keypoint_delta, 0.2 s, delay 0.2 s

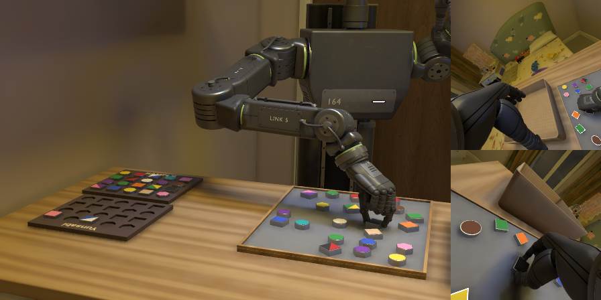R 296 392 1095, 0 100 0, 75 0 -66, 14, tips 13 21 105, 13 57 106, 6 37 57, -8 34 51, -18 33 46. L 423 42 1145, 0 100 0, -5 0 100, 81, tips 13 10 103, 18 -89 104, 3 -90 105, -11 -90 102, -24 -88 86. Base. Camera 415, 0 23 97, 100 -1 0

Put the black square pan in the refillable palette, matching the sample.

R495482501510500491489500509t500507499i501493499m500500500r500500500l500500500 L500500500
